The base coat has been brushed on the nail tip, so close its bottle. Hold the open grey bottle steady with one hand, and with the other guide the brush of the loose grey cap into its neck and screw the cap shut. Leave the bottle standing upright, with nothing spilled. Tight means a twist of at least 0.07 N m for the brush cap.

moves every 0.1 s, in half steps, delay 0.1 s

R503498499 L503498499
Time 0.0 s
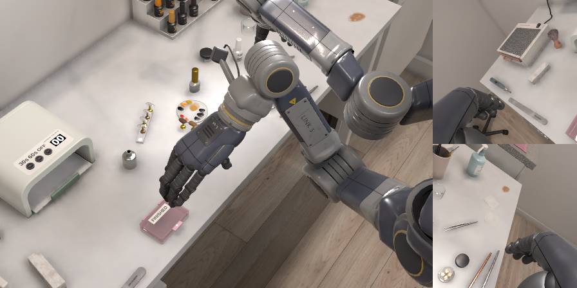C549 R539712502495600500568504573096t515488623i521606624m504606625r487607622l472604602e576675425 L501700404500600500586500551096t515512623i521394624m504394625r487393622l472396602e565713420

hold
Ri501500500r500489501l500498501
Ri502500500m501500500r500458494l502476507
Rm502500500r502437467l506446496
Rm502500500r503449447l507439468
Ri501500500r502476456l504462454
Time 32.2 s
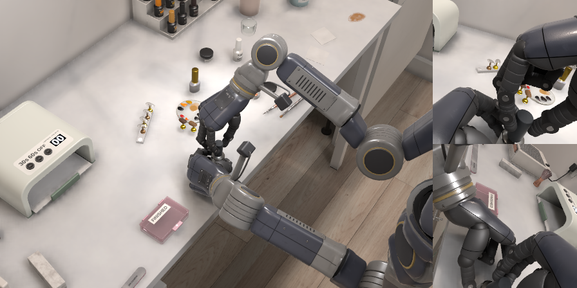C549 R513746463500600500409500458010t515533624i524558625m506559625r490540561l479540555e595728443 L512758462529559575593500464024t516474624i525435626m507434625r490457556l478458551e588748378

R501500498501588498500e524516454 Lt500474491i497513496m499511497
R501500498501588498500r500501498l500501498
R502500501500588500500
R502500501500588500500r499501498
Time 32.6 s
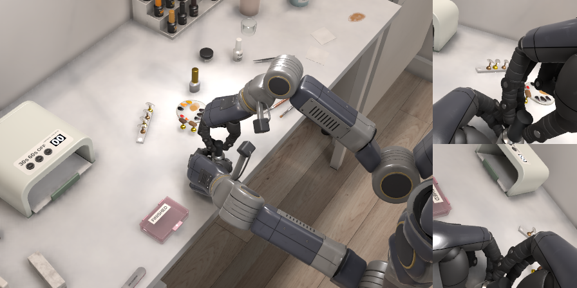C549 R513746463500600500403500524010t515533624i524558625m506559625r490541558l479540552e601732433 L512758462529559575593500464024t515474624i524435626m506434625r490457556l478458551e588748378

R502500501501588498500
R502500501501588498500
R502500501500584500500
R503500499500580500500
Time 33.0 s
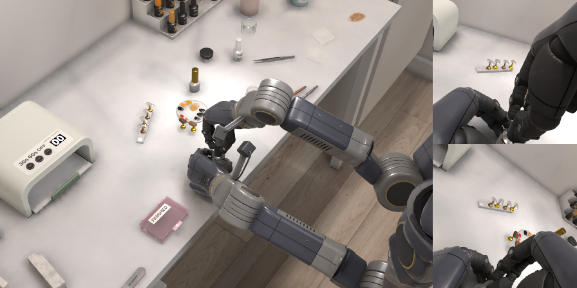C549 R513746463500600500439501579010t513533624i524557625m506559625r490542556l478541552e598728427 L512758462529559575593500464024t515473624i523435626m506434626r490457556l478458551e588748378

R504500500501570498500t507525490r500501499l500501499
R503500502501556498500
R503500502500542500500
R504500500500530500500t510525490m500485493 Lt503475491m499512495
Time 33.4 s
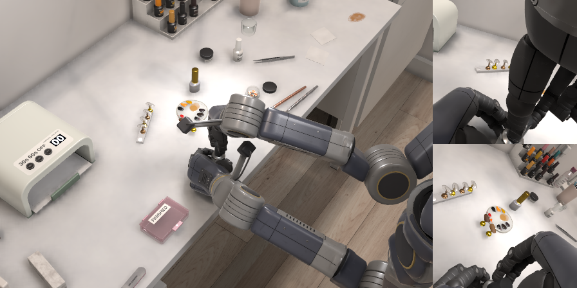C549 R513746463500600500486500599010t511534624i524556625m506560626r490543556l478542551e591719425 L512757462530559575593500463024t514473624i524435626m506433626r490457556l478458551e588748378

R504500500498518499500
hold
Rt512525490
hold
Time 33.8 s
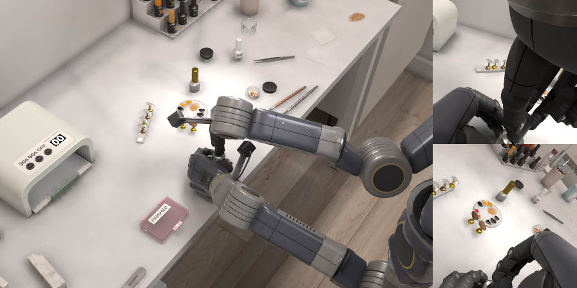C549 R513746463500600501501499600010t510534624i524556625m508561626r490543555l478542551e588716425 L512757462530559575593500463024t514474624i524435626m506434625r490457556l478458551e588748378

Rt510519494i497492497m498488495
R502500501499494502500t503507498i499497499m499496498
R502500501499488502500t500499500i500501500m500501500 Lt504474492
R504500500498484499500t500498500i500502500m501502500e508510493
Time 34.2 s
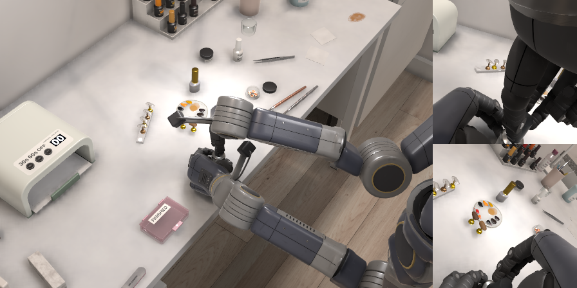C549 R513746463500600501499499600011t510533624i524556625m508561626r490543555l478542551e589716425 L512757462530559575593500463024t514474624i524435626m506434625r490457556l478458551e588748378

R504496500498482499500t500497500i500503500m501503500
R503488499498478499500t500497500i500504500m500504500
R502478501500474500500t502490500i501514500m499510500r500498504l501498503
R502466501499470502500t504489500i501517499m499510499r500499503l501497505
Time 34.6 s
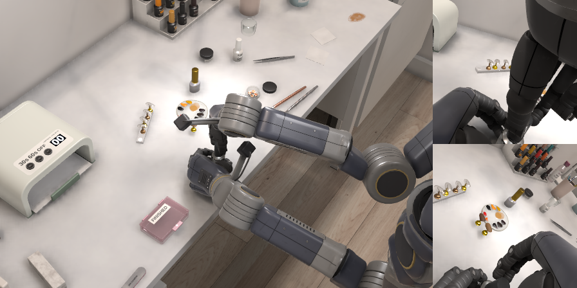C549 R513745463501600500486500599018t510530624i525561625m508565626r490543555l478542551e591719424 L512758462529559575593500464024t515474624i523435626m506434625r490457556l478458551e588748378

R502462501499470502500i499512499m499508499r500498507l501497505
R502474501500482500500t503496500i498504500m499503500r500499504l500499505
R501490498500494500500
Rr500500502l500500503
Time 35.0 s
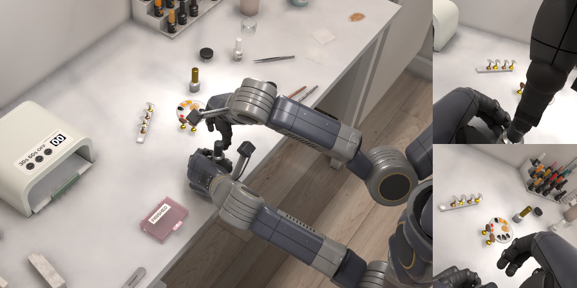C549 R513739463500600500467500594041t514519624i524575625m507575625r490540562l478539556e592721424 L512758462529559575593500464024t515474624i523435626m506434625r490457556l478458551e588748378

Rr500500502
R503496502500500500500t501496500i500504500m500504500r500500502 Lt502480494i499510497m500508497
R506474501500496500500t501495500m500505500r500500502 Lt500493498i500503499m500503499
R510450499500492500500t500496500i500504500r500500502 L500500500t500501500i500499500m500499500
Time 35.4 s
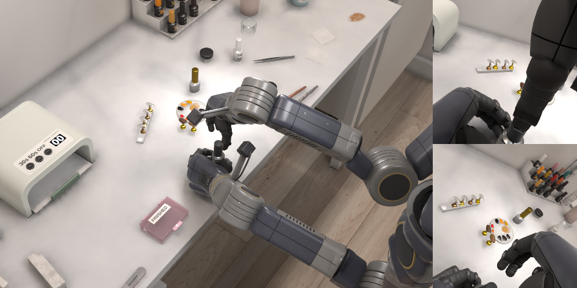C549 R513738463500600500467500594042t515518624i524575625m507575626r490540564l478539559e592720424 L512758462529559576593500464024t516474624i523435626m506434625r490457556l478458551e588748378

R519440499500482500500 Lt500502500i499498500m500498500
R531442499500472500500l501500500 L500496496t500503500i499497500m500497500
R535452499500466500500 L495490481t500503500i500496500m500496500
R535464499500466500500 L489484463t499510500i500488500m500489500r500502503l500501501
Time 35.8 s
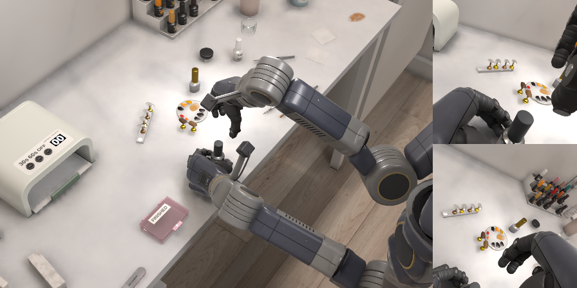C549 R517726463500600500454500589050t515515624i524579625m507579626r490540566l478539559e591720424 L512758461529559575593500464029t516477624i523432626m506432625r490457556l478458551e588748378

R535472499500468500500 L482476448t499514500i500484500m500485500r500501503l501502505
R535476499500468500500 L476468438t500511500i500487500r500502506l500501504
R533480498500468500500e505506499 L477464436t500506500r500500504l500501503
R532484500498470499500 L478464441l500500502
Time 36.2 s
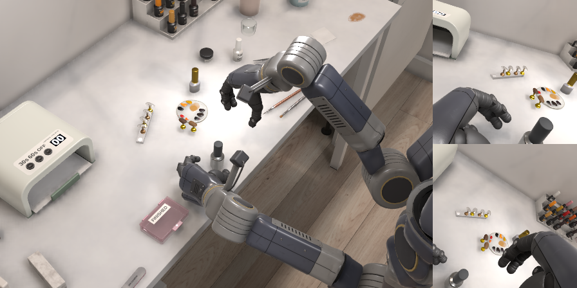C549 R524719463500600500433500574050t515514624i524579625m507579626r490540566l479539559e594723424 L508753450529559575593500464057t515489624i523417626m506418625r490458560l478460555e587748377

R528486500498474499500 L482468451r500500502
R522490501500480500500 L488474461r500500502l501500502
R514494499500488500500 L494484478r500500502
Lr500500502l500500502
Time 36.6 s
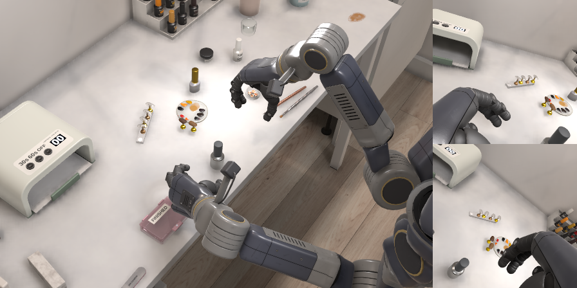C549 R530717463500600500419500559050t515514624i524579625m507579626r490540566l479539559e595724425 L503746439529559575593500464060t515491624i523415626m506416625r490459563l478460557e583748379

Ll500500502
L502500501r500501501
Lr500501501
hold
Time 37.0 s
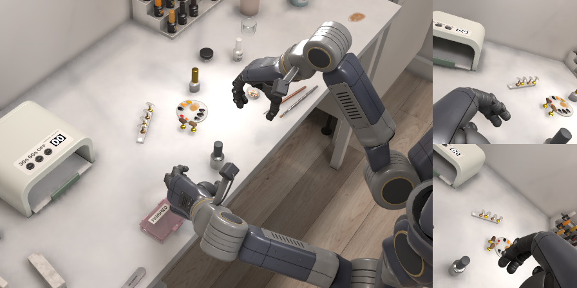C549 R530716462500600500418500558050t515514624i524579625m507579626r490540566l479539559e595724425 L503745438529559575593500464060t515491624i523415626m506416625r490459565l478461559e583747380

hold
hold
hold
hold
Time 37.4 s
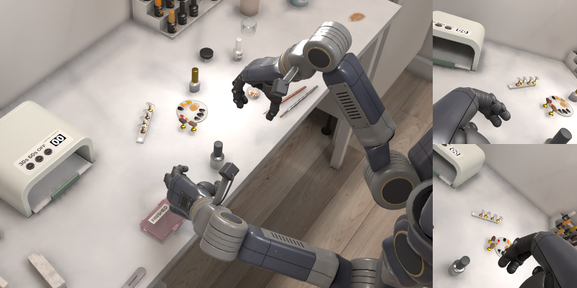C549 R530716462500600500419500558050t515514624i524579625m507579626r490540566l479539559e595724425 L503746438529559575593500464060t515491624i523415626m506416625r490460566l478460560e583747380

hold
hold
hold
hold
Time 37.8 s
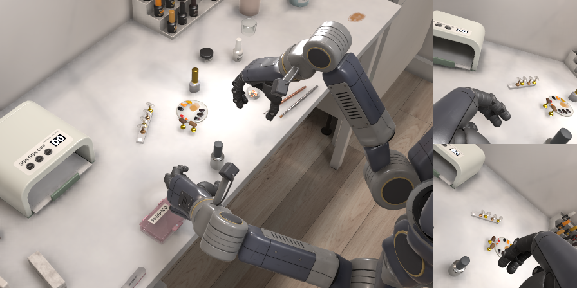C549 R530716462500600500419500558050t515514624i524579625m507579626r490540566l479539559e595724425 L503746438529559575593500464060t515491624i523415626m506416625r490460566l478460560e583747380

hold
hold
hold
hold
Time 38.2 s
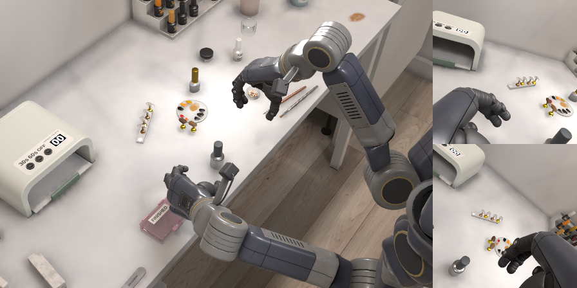C549 R530716462500600500419500558050t515514624i524579625m507579626r490540566l479539559e595724425 L503746438529559575593500464060t515491624i523415626m506416625r490460566l478460560e583747380

done
